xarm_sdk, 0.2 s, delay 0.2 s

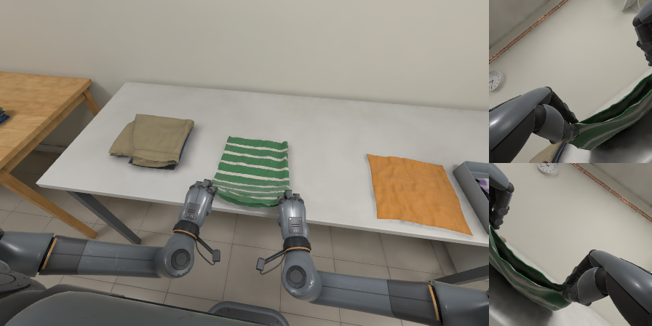R 443 -55 900, 77 9 -63, 62 9 78, 0, tips 16 37 125, 24 52 125, 6 54 126, -13 47 121. L 443 159 903, 78 -4 -62, -62 5 -78, 0, tips 17 -37 125, 24 -53 126, 6 -52 125, -13 -47 121. Base. Head 9 52. Camera 125 11 1465, 61 9 -78, 15 -99 0
right.set_servo_cartesian([443.1, -54.9, 899.9, 129.0, 0.7, 97.2])
right.set_gripper_position(0)
right.move_thumb(15.8, 37.2, 125.1)
right.move_index(23.9, 52.1, 125.3)
right.move_middle(5.6, 53.8, 125.8)
right.move_ring(-12.6, 47.2, 121.3)
left.set_servo_cartesian([442.7, 158.5, 903.5, -128.4, 0.8, -93.8])
left.set_gripper_position(0)
left.move_thumb(16.6, -37.3, 124.8)
left.move_index(24.0, -52.8, 125.6)
left.move_middle(5.6, -52.4, 125.4)
left.move_ring(-12.6, -47.2, 121.3)
base.move(0.0, 0.0, 0.0)
head.move(8.6, 51.6)

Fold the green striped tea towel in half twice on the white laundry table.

right.set_servo_cartesian([444.8, -54.5, 902.8, 129.9, 0.6, 97.2])
right.set_gripper_position(4)
right.move_thumb(17.2, 52.1, 120.5)
right.move_index(23.1, 44.7, 122.7)
right.move_middle(5.6, 49.0, 123.5)
right.move_ring(-12.1, 47.2, 121.3)
left.set_servo_cartesian([443.7, 158.4, 906.6, -129.3, 0.8, -93.8])
left.move_thumb(18.9, -61.3, 115.9)
left.move_index(23.0, -37.8, 120.4)
left.move_middle(5.6, -44.9, 121.8)
left.move_ring(-12.1, -47.1, 121.3)
base.move(0.1, 0.0, 0.0)
